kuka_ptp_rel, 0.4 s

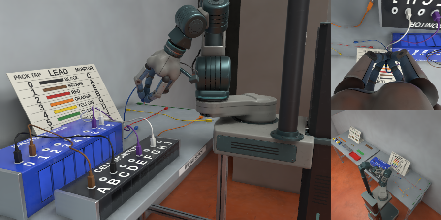R joints -41 -68 -26 147 64 55 5, 344 264 195, 55 -3 -83, 56 75 35, 3, tips 0 -5 157, 11 0 158, 0 18 156, -16 0 155. Torso joints 594. Base. Camera -119 1043 360, 45 -87 -23, -89 -46 -1

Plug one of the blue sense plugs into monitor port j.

PTP_REL {A1 5.74, A2 -18.65, A3 17.17, A4 1.14, A5 -9.59, A6 -4.58, A7 30.26}
GRIP(0.0)
